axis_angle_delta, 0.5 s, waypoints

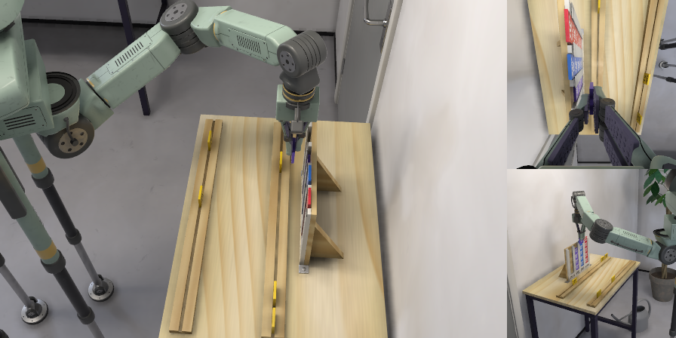R 700 -225 269, 0 0 -100, -92 39 0, 5. Base. Camera 368 -939 1156, 20 59 -78, 95 -32 0

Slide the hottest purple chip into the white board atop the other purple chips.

position: 4.1 -0.1 0.0; rotation: 0.47 -0.88 0.06 0.4; gripper: 0.0
base: 0.0 0.0 0.0
